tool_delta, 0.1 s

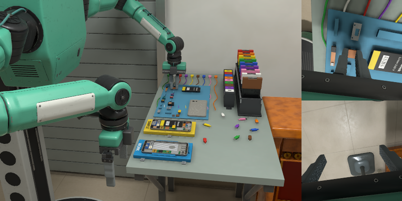R -101 517 733, 0 100 0, 18 0 98, 110. L 97 642 1577, 0 100 0, 98 0 -17, 16. Base. Camera 666, -1 41 91, 100 3 0

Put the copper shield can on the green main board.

R500500500500500500500 L500500494500500500498
